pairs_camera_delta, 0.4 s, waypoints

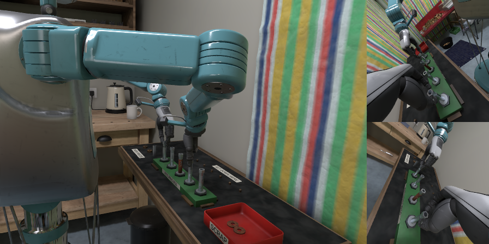R 23 122 892, -3 98 20, 12 -20 97, 13, tips 15 27 125, 15 67 125, 6 43 70. L -73 77 1091, -4 98 21, -54 -20 82, 12, tips 15 -28 124, 16 -66 126, 7 -44 69. Base. Camera 422, 4 -98 -21

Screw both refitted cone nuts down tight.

R: position x=+1 y=+0 z=+1 rotation rx=+1.0 ry=-24.4 rz=-5.4 grip=+1 thumb thumb_x=+0 thumb_y=+0 thumb_z=+0 index index_x=+0 index_y=+0 index_z=+0 middle middle_x=+0 middle_y=+0 middle_z=+3 | L: position x=-1 y=+0 z=+0 rotation rx=+0.7 ry=-24.3 rz=-5.4 grip=+1 thumb thumb_x=+0 thumb_y=+1 thumb_z=+0 index index_x=-1 index_y=+0 index_z=+0 middle middle_x=+0 middle_y=+0 middle_z=+2 | base forward=+0 left=+0 turn_left=+0.0
